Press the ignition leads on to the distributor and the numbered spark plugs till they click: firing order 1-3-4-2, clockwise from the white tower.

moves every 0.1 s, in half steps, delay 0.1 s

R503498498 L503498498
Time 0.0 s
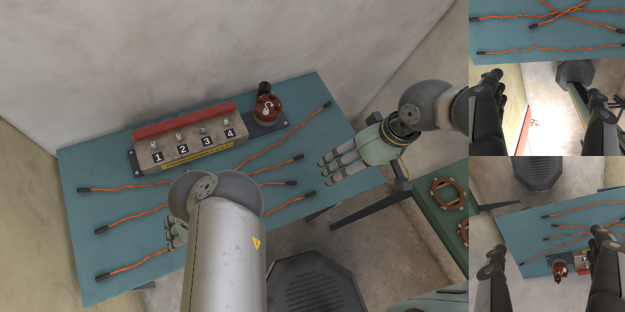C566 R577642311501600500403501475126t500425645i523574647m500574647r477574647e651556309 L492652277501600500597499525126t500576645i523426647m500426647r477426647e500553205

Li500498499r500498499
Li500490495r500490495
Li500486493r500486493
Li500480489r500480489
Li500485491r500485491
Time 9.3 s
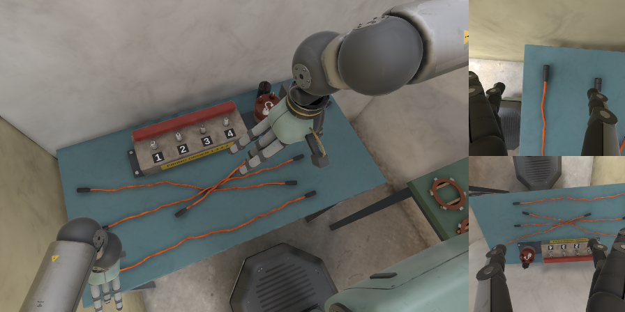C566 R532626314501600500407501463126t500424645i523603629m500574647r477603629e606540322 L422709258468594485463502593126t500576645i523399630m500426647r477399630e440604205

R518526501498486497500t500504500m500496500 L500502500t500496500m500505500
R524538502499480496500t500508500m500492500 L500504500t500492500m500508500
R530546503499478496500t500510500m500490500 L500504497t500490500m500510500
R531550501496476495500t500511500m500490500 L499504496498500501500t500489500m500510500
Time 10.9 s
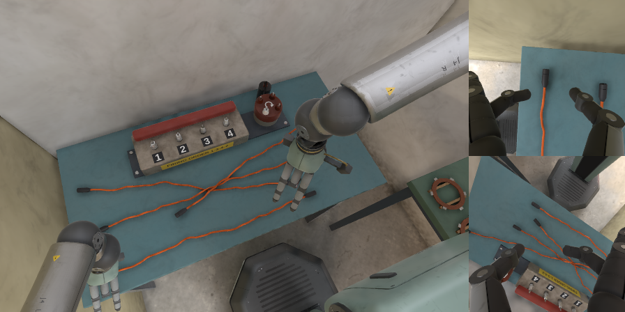C566 R553665316518598498451507413054t500457642i523603629m500529631r477603629e603554332 L419714257467593485463502593054t500543642i523399630m500471631r477399630e440606207

R530550503496476495500t500510490m500496500 L499504498t500490491m500504500
R531550501498474494500t500509494e480520503 L499504498t500491495
R531550501498474494500t500507498e477518500 L499504498t500493498
R530550503498476494500t500506500 L499506498t500494500
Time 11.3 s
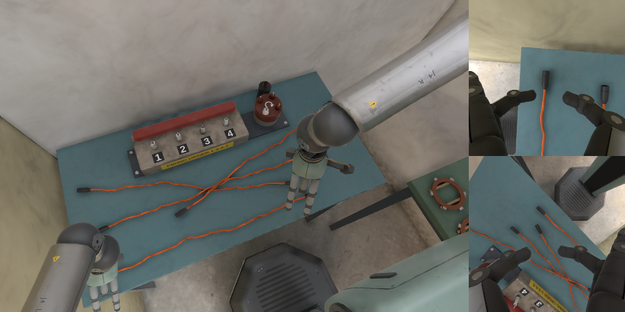C566 R560676317522597500470507405036t500469629i523603629m500523631r477603629e600559334 L419716257467593485463502593035t500531629i523399630m500477631r477399630e439606207

R530550503498476494500t500500501m500499499 L499506496t500495501
R530550503499474496500t500504500m500499500 L500504497
R531550501496474495500t500503500m500499500 L499504498
R530548503496476495500m500501500 L499504498t500499500
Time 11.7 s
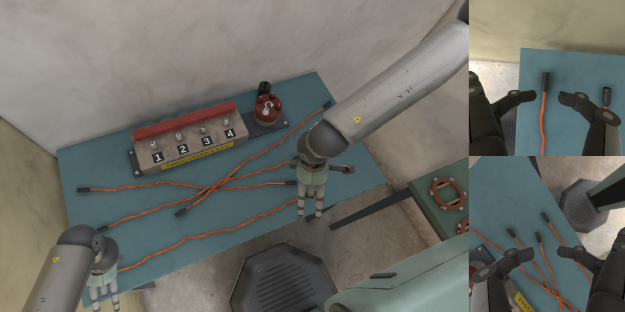C566 R566688318527596503489506401031t500473629i523603629m500522630r477603629e595565335 L418718256467593485463502593029t500525629i523399630m500478631r477399630e439606207

R530550503498476494500m500501500e486538511 L500504497
R531550501498474494500e488552514 L500504497
R528550501498474494500e491550514 L499504498
R527554502499474496500e491560514 L499504498
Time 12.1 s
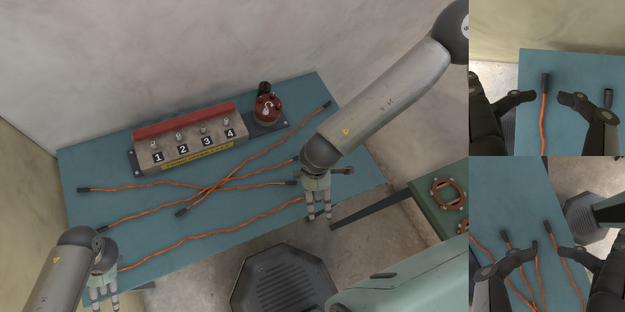C566 R572699319530595505508503400029t500476629i523603629m500522631r477603629e593573337 L417719256467593485463502593028t500524629i523399630m500478631r477399630e439607208

R523558500499474496500e496576518 L499504498
R520566500496476495500e495580514 L498506497
R513568500496478495500e492578506 L500506497
R507556500499482496500e498572507 L500502497
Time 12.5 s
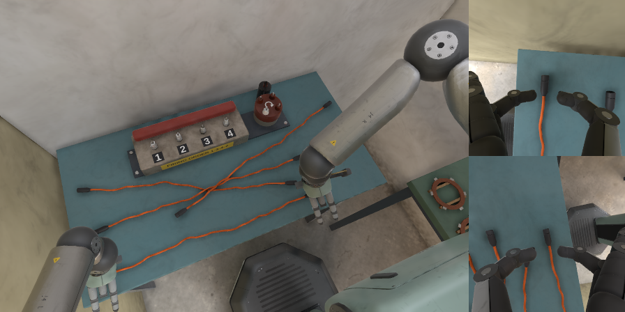C566 R577712319533594509527500404029t500476629i523603629m500523631r477603629e592588341 L416721256467593485463502593028t500524629i523399630m500478631r477399630e439607209

R503540498500486497500e501562504 L500500497
R503520498e504536502
Re500510500 L502498499
hold
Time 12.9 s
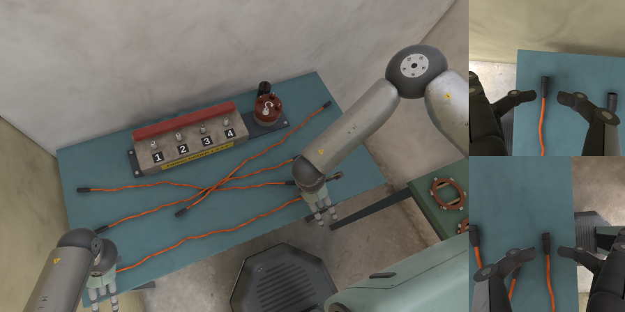C566 R577722319534593512537498407029t500476629i523603629m500523631r477603629e592601341 L416721256467593485463502593028t500524629i523399630m500478631r477399630e439607208

hold
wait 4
R503498498
hold
R503498500
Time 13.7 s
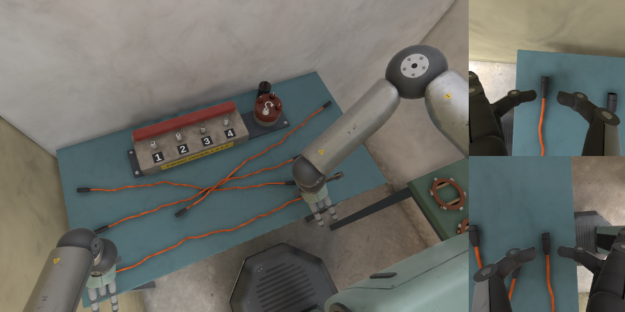C566 R577722319534593512537498407029t500476629i523603629m500523631r477603629e592601341 L416722256467593485463502593028t500524629i523399630m500478631r477399630e439607209

R503498500
R502506499 L503504498
R502518499 L505516496501500502500
R502526499 L505526494
R502530499e510540503 L504528495
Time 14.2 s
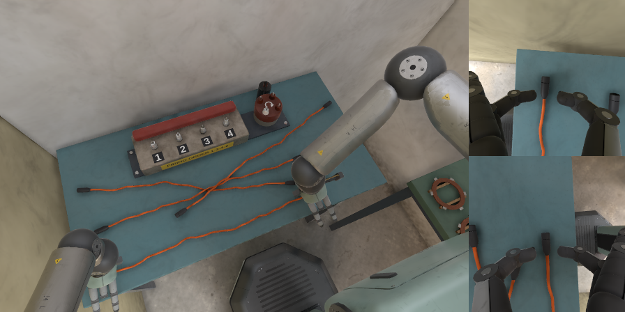C566 R577723319534593512537498407029t500476629i523603629m500523631r477603629e591602341 L416723255467593485463502593028t500524629i523399630m500478631r477399630e439608209

R503530500e512546503 L502528496
R504530499 L503526498
R502524499 L503522498
R502516499 L502516499
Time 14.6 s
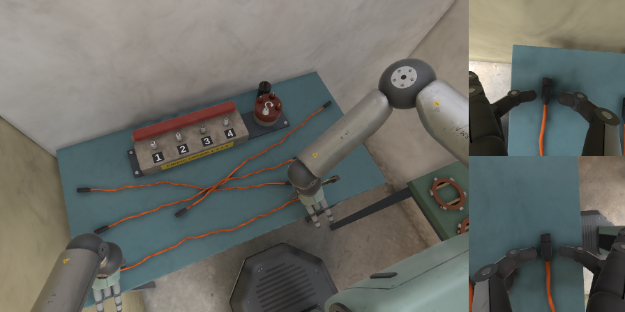C566 R577730319534593512537498407029t500476629i523603629m500523631r477603629e593610341 L416730255467593485463502593028t500524629i523399630m500478631r477399630e439610212

R502510499 L502508499
hold
Rt500499501
Rt500502500i500499501m500495499r500499501 L503500500
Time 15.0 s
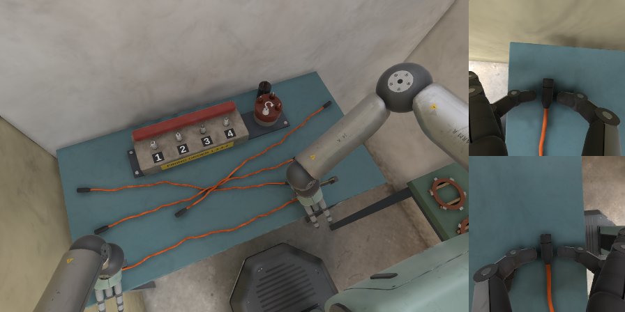C566 R577732320534593512537499407029t500476628i523603629m500523630r477603629e592612341 L416733255467593485463501593028t500524629i523399630m500478631r477399630e439611213

Rt500504499i500495504m500491497r500495504
Rt500506498i500492507m500489496r500492507 L503500500t500501500
Rt500505499m500494498 L503504500
Rt500497503i500504496m500507503r500504496 Le499498511
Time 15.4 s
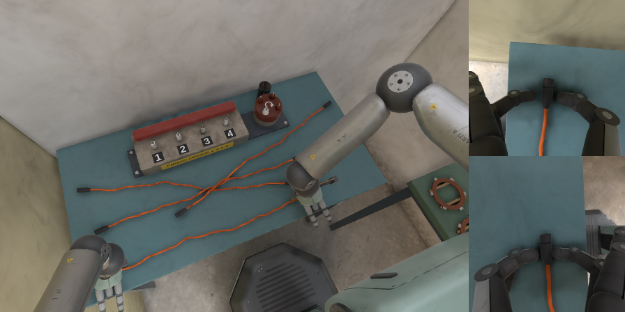C566 R577732320534593512537499407017t500480626i523597634m500514627r477597634e592612341 L416733255467593485463501593028t500523628i523399630m500478630r477399630e439611213

Rt500494504i500505495r500505495 L503504500t500501501
Rt500493504i500504497r500504497
Rt500493504i500506494r500506494 Lt500501502
Rt500493504i500504496m500504502r500504496
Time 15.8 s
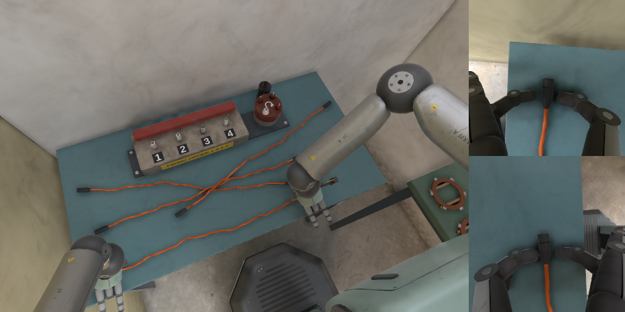C566 R577732319534593512537499407023t500479627i523599633m500520629r477599633e592612341 L416733255467593485463501593028t500523628i523399630m500478630r477399630e439610214

R501500502t500493504i500503497r500503497 L501498502t500502502
Rt500493504m500504502
Rt500493504m500503502 L502500499t500502502m500500501
Rm500503502
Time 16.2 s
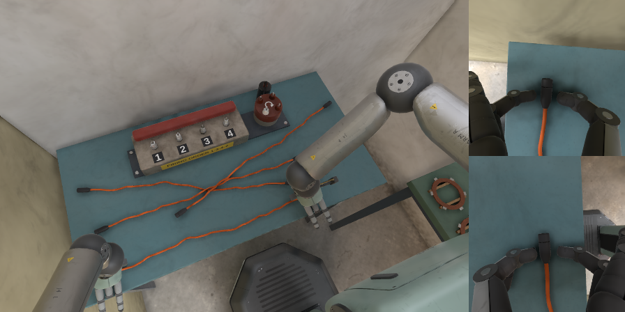C566 R577732319534593512537499407028t500476628i523602629m500522630r477602629e592612341 L416733255467593485463501593028t500523629i523399630m500478630r477399630e439610214

Lm500500501
Rt500501502m500499501 Lt500499501m500502501
Rt500504501m500495500 Lt500496500m500505500
Rt500505500
Rm500495500 Lt500496500m500505500
Rm500495500 Lt500497500m500505500
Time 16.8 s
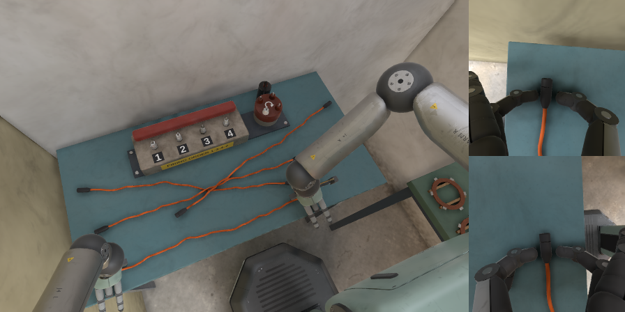C566 R577732320534593512537499407024t500478629i523602629m500519630r477602629e592612341 L416733255467593486463501593022t500521629i523399630m500481630r477399630e439610214

Rt500502500m500495500 Lm500505500
Rt500502500m500495500 Lt500497500m500505500
R503502498t500503501m500495501 Lt500497500m500505500
Rt500503501m500496501 Lt500499500m500500501
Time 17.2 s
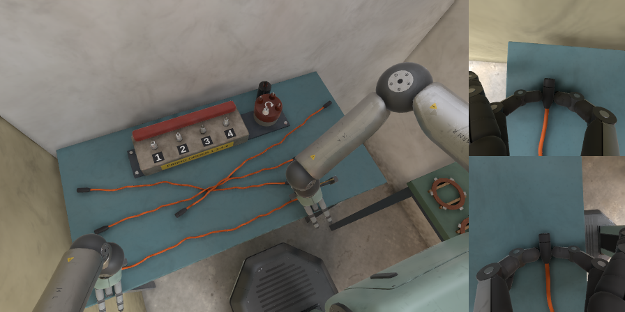C566 R577732320534593512537499407016t500481628i523602629m500514630r477602629e592612341 L416733255467593486463501593014t500519628i523399630m500487630r477399630e439610214

Rt500499501m500499500 Lt500498499i500500499m500506497r500500499
Rt500505497i500497503m500491494r500497503 Lt500492495i500502502m500514491r500502502
Rt500510494i500494505m500483488r500494505 Lt500487492i500505504m500521485r500505504
Rt500513492i500494505m500479485r500494505 Lt500489494i500507505m500517489r500507505
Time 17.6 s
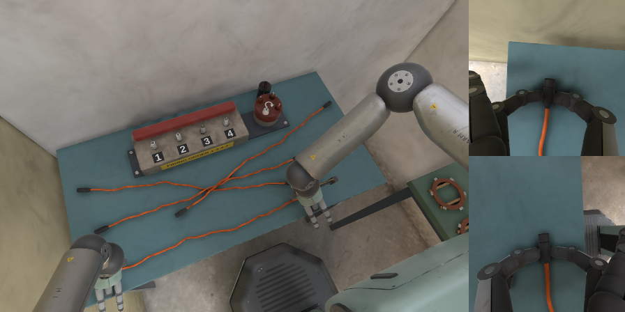C566 R577732319534593512537499407012t500482628i523602629m500512630r477602629e592612341 L416733255467593485463501593011t500517628i523401632m500489630r477401632e439610214

R503500498t500512493i500494505m500481487r500494505 Lt500492497i500508506m500513494r500508506
Rt500513494i500494505m500480488r500494505 Lt500494498i500507505m500509496r500507505
Rt500509497i500493505m500485493r500493505 Li500507504r500507504
Rt500506498i500493505m500491496r500493505 Li500506503m500510495r500506503
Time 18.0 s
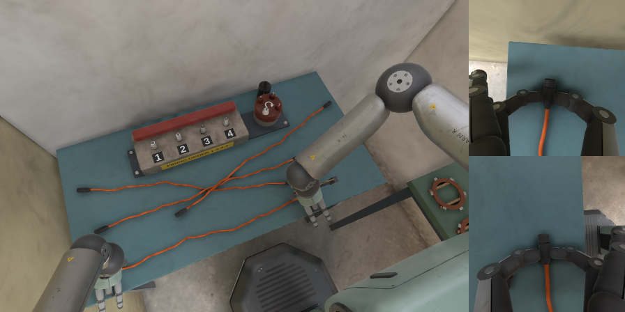C566 R577732319534593512537498407010t500483627i523595635m500510629r477595635e592612341 L416733255467593485463501593010t500517628i523409638m500489630r477409638e439610214

R502494499501500502500t500507498i500493504m500488494r500493504 L503492500502500499500i500505503r500505503
R503476500502502506500t500509496i500493504m500485491r500493504 L506472501505498496500i500506503r500506503
R501452504500506510500t500507497i500494503m500488493r500494503 L508446507508494494500i500506503r500506503
R499428511501510517500t500506497i500494503m500490495r500494503 L512418519513490487500i500504502r500504502
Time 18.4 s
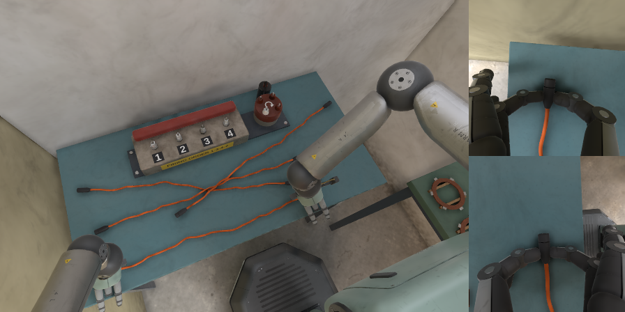C566 R577730319532594513537500407010t500483628i523586641m500511630r477586641e593610342 L416731255468594486462501593010t500517628i523416642m500489630r477416642e439609211

R495414519503514520500i500495503r500495503 L519402531518488484500i500504502r500504502
R489412529504516522500i500495502r500495502 L521402544518486484500t500493497m500511494
R485414537503516523500e563432517 L520408553518484484500t500491496m500514492
R482416542503518523500e568430513 L521410557518482484500t500490494m500516490
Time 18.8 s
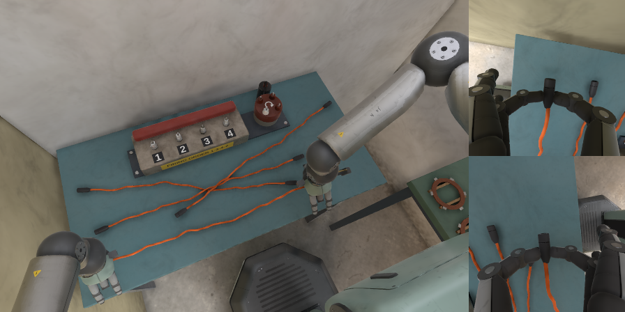C566 R575713323519597512527506404010t500483628i523580644m500511630r477580644e606596348 L420712262479598496454494588010t500517628i523421645m500489630r477421645e441604201

R480418543503518523500 L522410559518482484500t500488494m500518489
R482418539504518522500 L523410556519484483500t500487493m500520487
R483418541504518522500 L523410553519484483500t500487492m500520486
R483418541505518524500 L523408553518482484500t500490494i500502500m500516490r500502500
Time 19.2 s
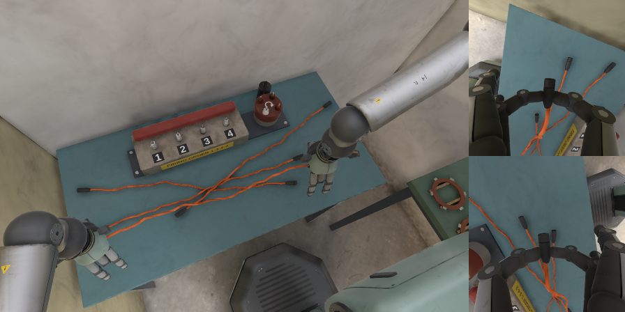C566 R570695333504599513512512402010t500483628i523578645m500511630r477578645e621582350 L424692275492599508441489580009t500516628i523422645m500489630r477422645e441601199

R482418542504518525500 L524410557518484484500t500492496m500513493
R482420542503516523500e560462489 L524418565518486484500t500495497m500510495
R480422546504516522500 L525426572518486484500
R474430555505516524500 L528440582518488484500i500499500r500499500
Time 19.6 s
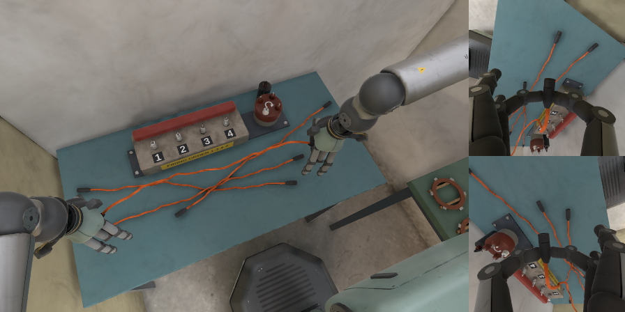C566 R565677342488598516497516401010t500483628i523578645m500511630r477578645e636573348 L429673288502598521430486571010t500517628i523424645m500489630r477424645e440599201

R469444564504514522500 L529456591517492487500t500494497e492482546
R465458572504510522500 L530468595516494488500
R464468578504508522500 L529470601516494488500t500493497
R464474578506508521500i500499500r500499500e512512503 L530476598516494488500t500494497
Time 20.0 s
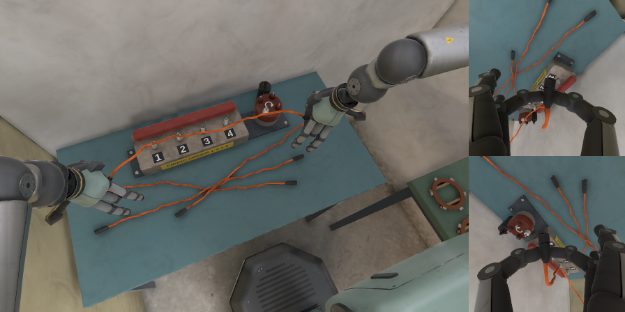C566 R558664356474594522484518403010t500483628i523578645m500511630r477578645e645571347 L435663308510594533424486563010t500517628i523423645m500489630r477423645e439596211

R462474579506508521500e504508502 L530474598517494489500t500493496m500511493
R462474579505508519500 L531472597517494489500t500492496m500513493
R463476576505506519500t500508496m500487492 L531472597517494489500m500511493
R461474578506506521500t500506497i500500501m500490494r500500501 L533474598517494487500t500494497m500509495
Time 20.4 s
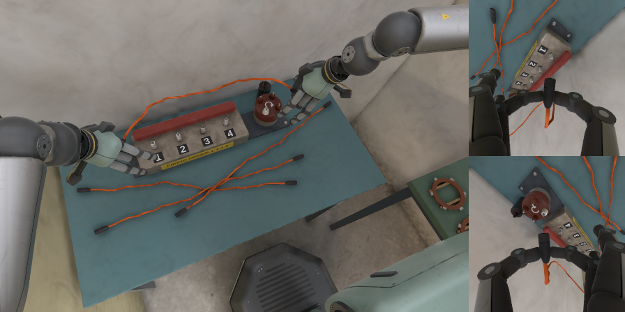C566 R549659374462589526475518405010t500483628i523577645m500511630r477577645e647573348 L442658331517588544420486558010t500517628i523423645m500489630r477423645e438594224

R464476578506508521500t500507496m500489493 L531476597516496488500t500493496m500511494
R464474578506508521500t500506497m500490494 L533476598517496489500t500491495m500513492
R464480575506508521500t500508496m500487493e483520508 L539484594519494488500t500490494m500516490
R464492568507508525500t500509495m500485491e489530509 L553502583521494484500t500488493m500518488
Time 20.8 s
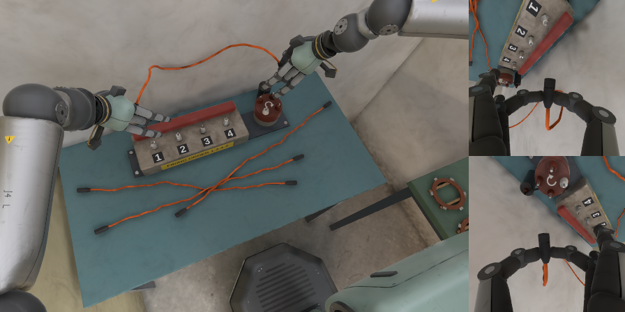C566 R539654392451581532468517407010t500483628i523578646m500511630r477578646e645578349 L449653353523580555417487554010t500517628i523423645m500489630r477423645e440595238

R466510554506508531500t500511494i500500499m500483489r500500499e500548510 L568522569521496484500t500487493m500520487
R474530532506506534500t500512493m500481487 L579542553522498483500t500486492m500521486
R484546512507506532500t500514492m500479486 L583552542521498481500
R492558499506506534500i500501500r500501500 L585560536521498481500e508558514
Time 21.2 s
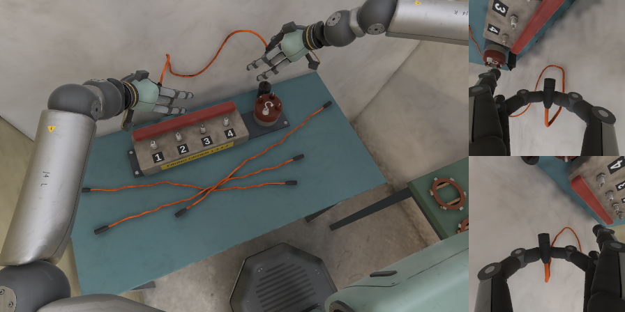C566 R531655404438569537459513409010t500483628i523577645m500510630r477577645e645587351 L462657370530568567413491549009t500516628i523423645m500490630r477423645e441602245

R495562486506506534500 L581564526524496482500e509560508
R502572476506510534500 L570580507524494479500e509572496
R508576468504512532500 L559590488523492480500e511576484
R512582466503510528500 L541598474519492483500
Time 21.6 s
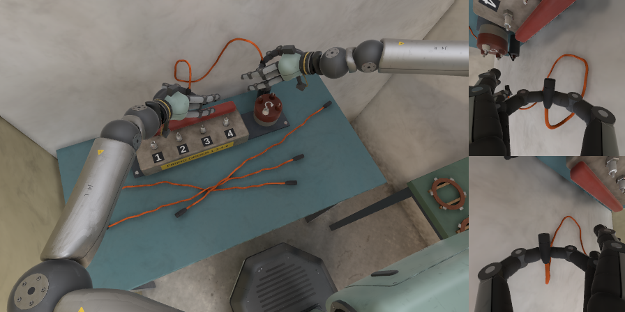C566 R529669403426550544452505413009t500484628i523578645m500510630r477578645e651604351 L479672376537551577411497545009t500516628i523423645m500490630r477423645e443615245

R510580467504508522500 L528596471516492485500
R509564478503506513500 L515576481513494490500t500487492m500520486
R504540489502504509500t500511494i500499500m500482489r500499500e486534495 L508546491508496494500t500491495i500501500m500515491r500501500
R502516496t500507496i500498501m500487493r500498501 L502518496t500494497i500502501m500510495r500502501
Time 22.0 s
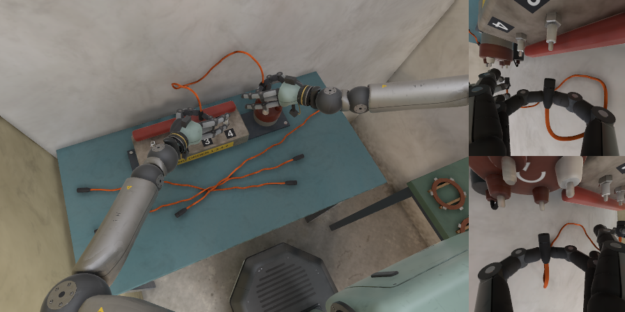C566 R531685397422538550446499416009t500484628i523578645m500510630r477578645e653620348 L486691371537538585408502540009t500516628i523423645m500489630r477423645e446630241

Rt500505497m500491495 L503504498i500501500m500509495r500501500
Lt500494497
Ri500501500r500501500 Li500499500r500499500
Ri500501499r500501499
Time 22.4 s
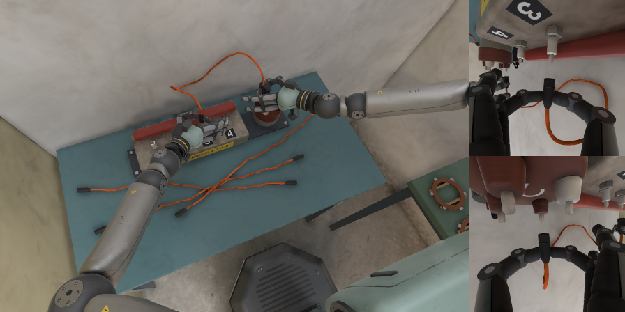C566 R531688397422536551445498416010t500483628i523576646m500511630r477576646e652622348 L486694371537536585408502539010t500517628i523424646m500489630r477424646e447632241

Rt500506497m500490494 Li500498500m500511494r500498500
R502500499501500502500t500509496i500501499m500487492r500501499 L502502499t500492496m500514492
R503504498504500505500m500486492 L502506499
R505508496505500506500t500510496m500485492 L500508497t500490495m500516491
R505506496505500504500 L500508497
